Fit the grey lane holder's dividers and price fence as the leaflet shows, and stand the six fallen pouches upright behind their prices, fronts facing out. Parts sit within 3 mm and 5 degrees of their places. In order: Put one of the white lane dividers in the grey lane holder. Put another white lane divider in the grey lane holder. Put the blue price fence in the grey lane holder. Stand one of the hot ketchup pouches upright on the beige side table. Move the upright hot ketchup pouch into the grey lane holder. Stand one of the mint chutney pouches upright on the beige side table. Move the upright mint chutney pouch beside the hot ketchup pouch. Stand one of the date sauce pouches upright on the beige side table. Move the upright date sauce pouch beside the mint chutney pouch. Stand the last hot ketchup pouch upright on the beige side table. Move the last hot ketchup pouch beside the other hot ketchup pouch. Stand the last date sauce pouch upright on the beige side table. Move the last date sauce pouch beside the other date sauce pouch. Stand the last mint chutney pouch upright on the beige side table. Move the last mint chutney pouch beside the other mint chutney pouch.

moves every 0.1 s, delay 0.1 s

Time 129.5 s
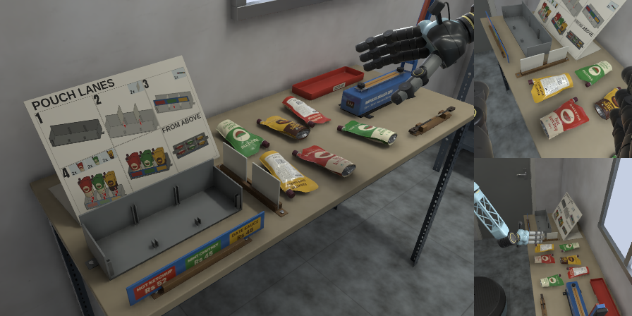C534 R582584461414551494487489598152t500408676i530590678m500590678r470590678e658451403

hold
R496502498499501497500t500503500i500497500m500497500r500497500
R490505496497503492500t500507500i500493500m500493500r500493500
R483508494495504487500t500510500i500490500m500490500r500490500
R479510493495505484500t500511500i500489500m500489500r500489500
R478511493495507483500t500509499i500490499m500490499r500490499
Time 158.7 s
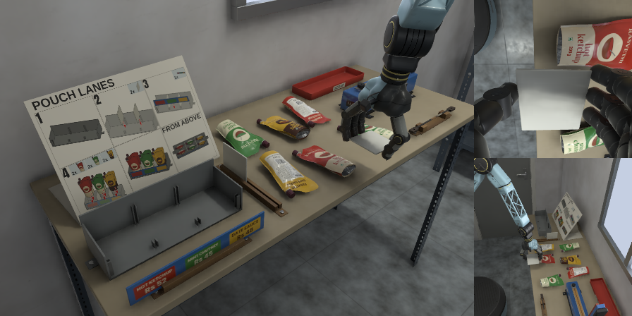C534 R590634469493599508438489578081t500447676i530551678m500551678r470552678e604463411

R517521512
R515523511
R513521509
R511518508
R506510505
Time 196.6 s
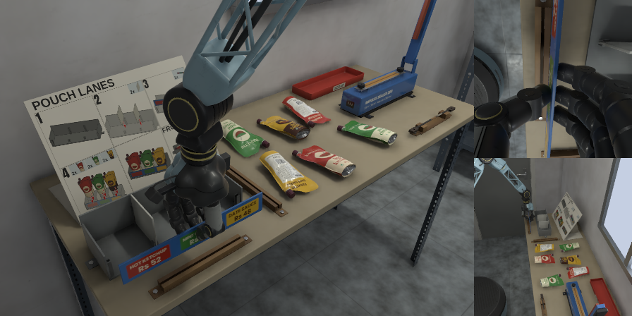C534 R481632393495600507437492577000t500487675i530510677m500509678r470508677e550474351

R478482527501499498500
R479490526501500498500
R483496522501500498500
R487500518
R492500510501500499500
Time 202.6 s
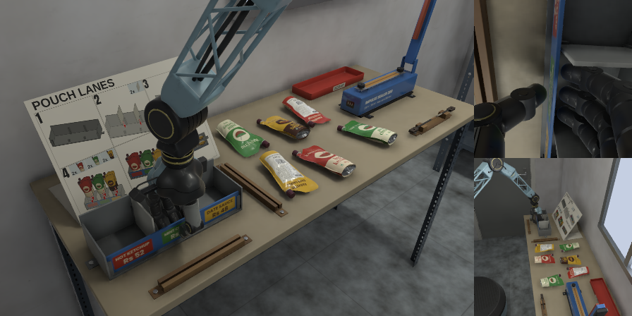C534 R470646406493599508436490576014t500480676i530518678m500518679r470517678e541488361

R502465502
R503461506
R506463509
R506472510
R504482507
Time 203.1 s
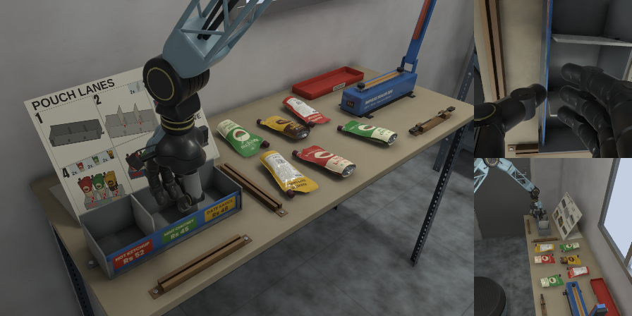C534 R472627409493599508436489576014t500480676i530518678m500518679r470517678e549477361

R502492504e502496496
Re500500496
R500500500
hold
hold
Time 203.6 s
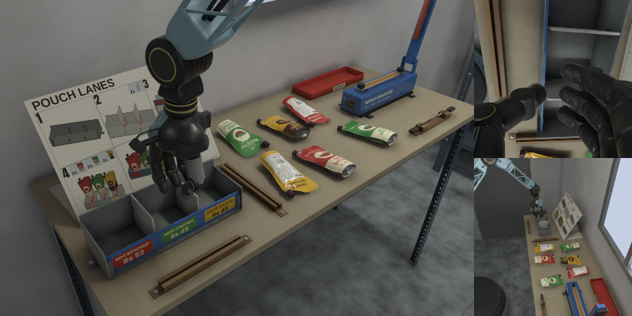C534 R473624410493599508435490576014t500480676i530518678m500518679r470517678e550476360

hold
Rt500497502i500505502m500503501r500506502
Rt500480507i500524506m500521505r500522505
Rt500458507i500572500m500543505r500572500
Rt500440502i500584489m500563500r500584489
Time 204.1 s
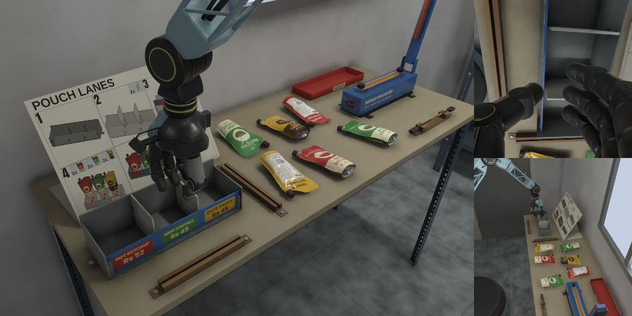C534 R473624410493599508435490576048t500465681i530543684m500536683r470542684e550476360

Rt500443495i500571481m500550496r500572481
Ri500545477m500534493r500538483
Ri500523485r500518489
Rt500491496i500514489r500513490
Rt500496498r500511491
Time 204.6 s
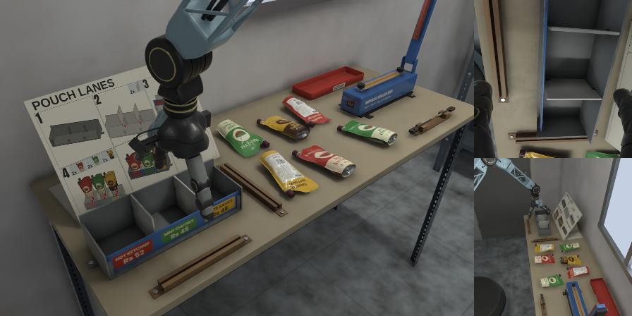C534 R473624410493599508435490576152t500409677i530622660m500589678r470616664e550476360

Rm500501500 B504500500
B517500500
B532500500
B542500500
B541500500
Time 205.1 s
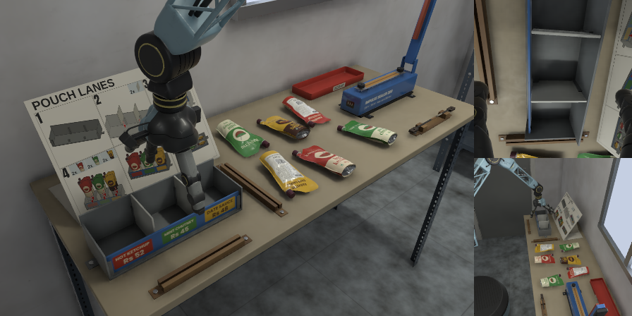C534 R465624416493599508436490576152t500407676i530625657m500591678r470624657e545476364

B532500500
B516500500
hold
hold
hold
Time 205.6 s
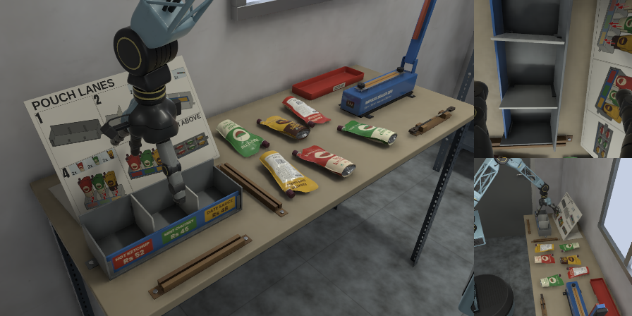C534 R457624423493599508435490576152t500407676i530625657m500591678r470624657e535476372

hold
hold
hold
R507501508t500503500m500497500
R515501516t500507500m500493500
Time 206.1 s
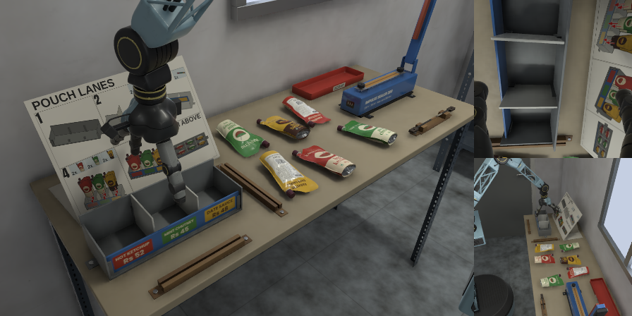C534 R458624424493599508435490576152t500408676i530625657m500590678r470624657e535476373

R522501523t500510500m500491500
R525501527t500511500m500490500
R526502528t500510500m500490500
R527501528t500508499m500489499
R527501528501501500500t500507499m500489499
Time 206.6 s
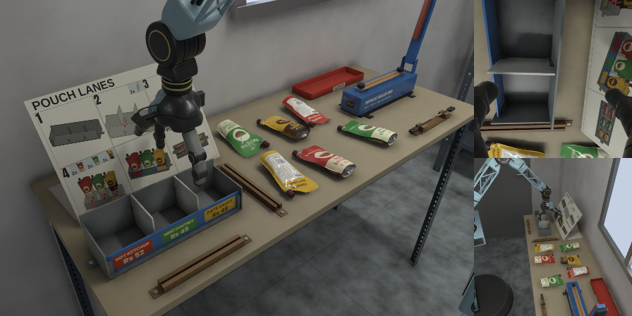C534 R471625438493599508435490576128t500423677i530625657m500574678r470624657e540473382

R527502528t500506499m500490499
R526502527t500506500m500490500
R527502528t500507500m500489500
R526501528501501501500t500508500m500488501
R526501528t500509500m500488500
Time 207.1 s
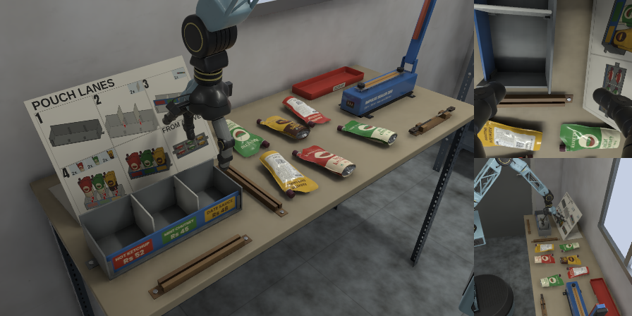C534 R485626453492599509436488576103t500431676i530625657m500557678r470624657e546471392

R526501527t500509500m500488499
R526502528t500509500m500488494
R526502528501500500500t500509500m500489489
R527502527t500509500m500489485
R527502527501501501500t500509500m500490488
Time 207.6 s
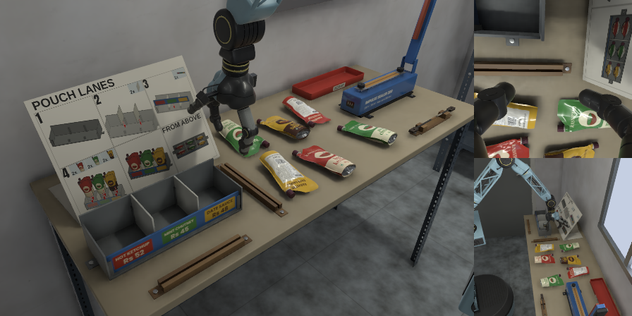C534 R499627467492599510437487576071t500443676i530625657m500538667r470624657e553470402

R526502528t500509498m500490493
R526501528t500510493m500497497
R526501527501501500500t500511488m500498499
R527501528t500511484m500498499
R527502528t500511488
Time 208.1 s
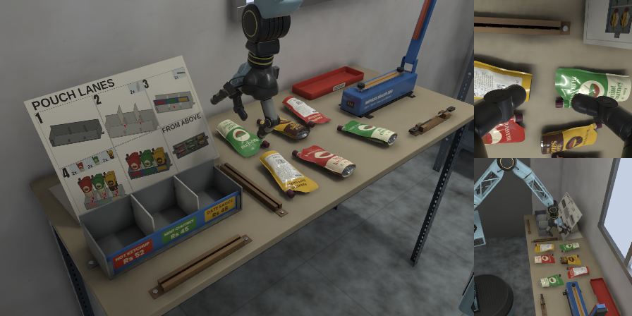C534 R513628482491599511438486577047t500460665i530625657m500530660r470624657e561470412

R526502528t500510492
R526502527501501501500t500503501i500499501m500497499
R526501527t500500504i500495504m500491497r500496504
R527501527t500495501i500500501m500499500r500501500e513503516
R526502528t500500498i500501499m500502501
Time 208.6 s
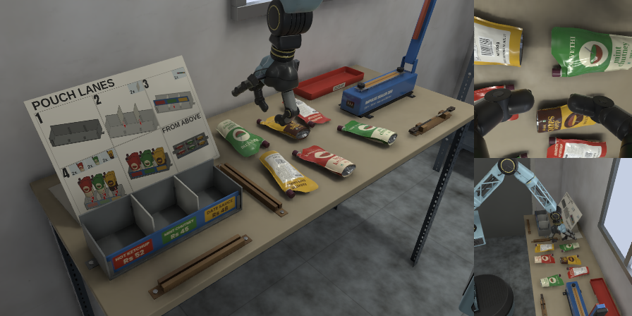C534 R527629497490599512439485577035t500466661i530622659m500524658r470623658e569472421

R526502527501501500500t500502497
R527501528
R527501528501500501500t500503499
R526502528501500501500t500503500r500502498
R526502527
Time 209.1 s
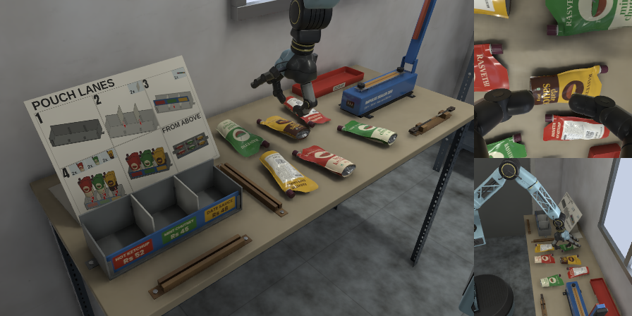C534 R539629510490599513439483578037t500468658i530624657m500528660r470623659e575474429

R526501527501501500500
R526501528
R527502527
R527502527501500501500
R526501527
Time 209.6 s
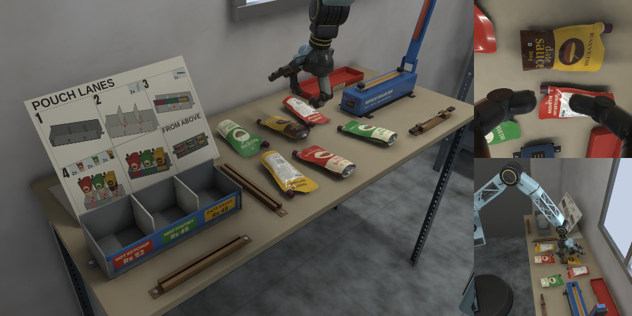C534 R554631526489598514440482578035t500469658i530624657m500528660r470623659e586478439

R526501528r500503497
R525506527500501500500
R523512524
R516522517
R509530509
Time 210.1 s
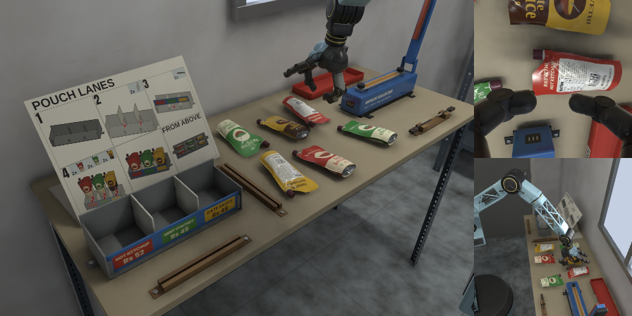C534 R567636539489598514441482579035t500470658i530624657m500528660r470622659e593486449

R503531503501500500500
R501524501
R500513500
hold
R500500499
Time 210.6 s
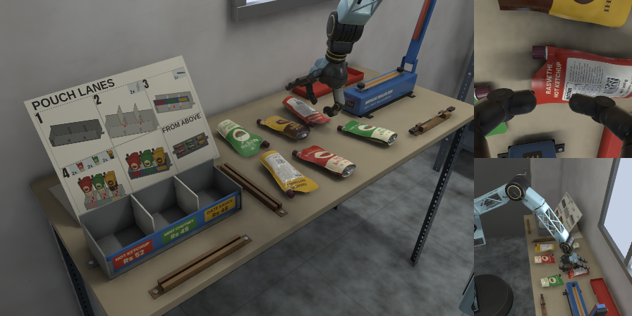C534 R567646540489598515441482578035t500470658i530624657m500528660r470622659e593492453

hold
R500502499
R501509498
R502516497
R502521497
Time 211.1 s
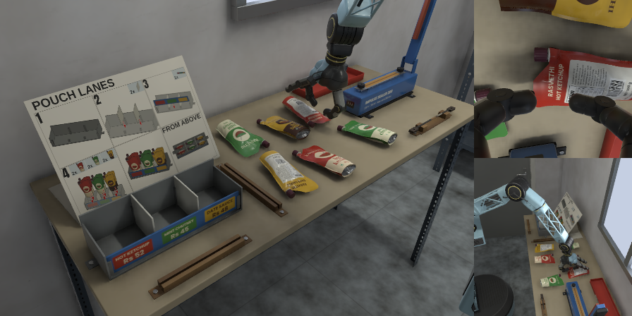C534 R568650539489598515441482578035t500470658i530624657m500528660r470622659e593494454

R501521498
R500517498
R500512499t500502500m500499500r500502498
R499507501t500505500m500495500
R498504502t500509500m500492500
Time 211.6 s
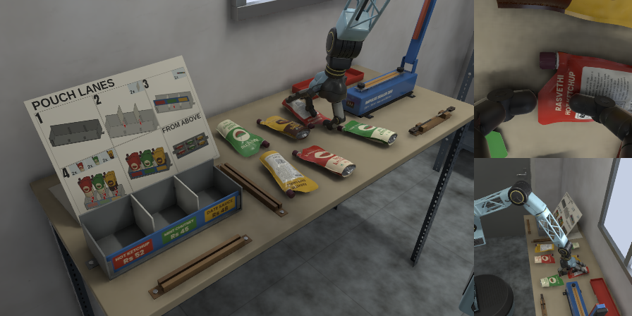C534 R568658539489598515441482578033t500471658i530625657m500527660r470622660e593499457

R497504503t500511500m500489500r500503497
R497504503t500501499i500499501m500497499r500503497
R497504503t500505497i500494505m500491496r500499500
R497504503t500509495i500493506m500485492r500496503
R497504503t500511495i500492506m500484492r500494505
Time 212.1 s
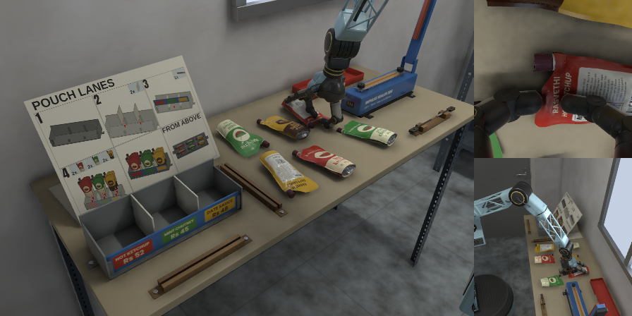C534 R567658540489598515441482578012t500478656i530621660m500514656r470617664e592500458

R498503503t500511496i500492506m500488495r500494504
Rt500509498i500492506m500493499r500495503
Rt500507499i500492506m500494500r500495503
R499502500i500492506m500495500r500492505
Rt500508497i500492505m500493498r500492505
Rt500511495i500492505m500489495r500492505
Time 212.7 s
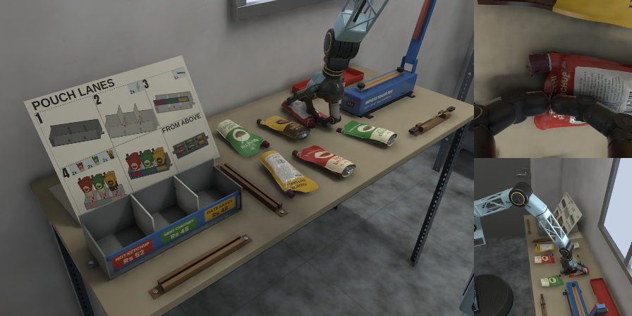C534 R566658541488598516441480578001t500484657i530614665m500508656r470608670e593501458

Rt500512495i500492505m500488495r500492504
Ri500492505m500487494r500493504
Rt500512494i500492505r500493504
Ri500492505m500486493r500493504
Ri500492505r500494503
Rt500512493i500492505
R500497498t500512493i500492505m500488495
R501487497t500511493i500492505m500489496r500496502
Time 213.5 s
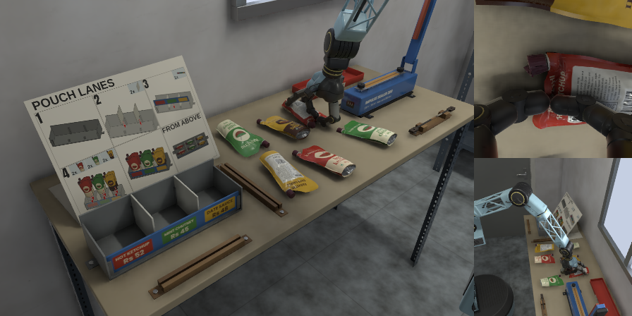C534 R566657541488598516441480578000t500484659i530611667m500507655r470600674e593500458

R502475496t500511493i500492505m500490497r500496502e496482488
R503464495t500512493i500492505r500496501
R502459497498500499500i500492504m500491498
R501459500497500498500i500491504r500498501
R496460505495500496500i500493503
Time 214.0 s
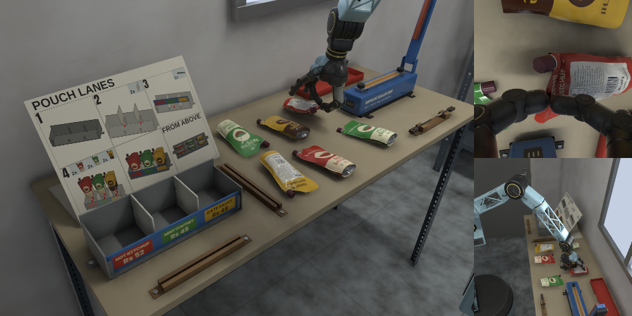C534 R567640540490599514441483579001t500483660i530598674m500507656r470595676e592489450

R491461511493500495500
R486467516492500494500
R485473521491500494500m500489495
R482479523492500494500
R481482524492500494500
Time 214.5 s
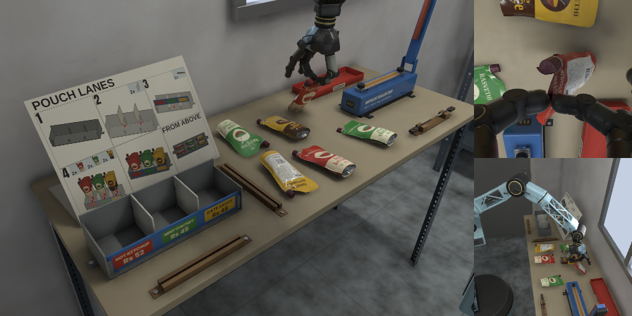C534 R561623548500600500440500580001t500484660i530595676m500508658r470594677e584494451

R482485523493500495500
R485489521494500495500
R487491519496500496500
R487493517496500497500
R490498512497500498500
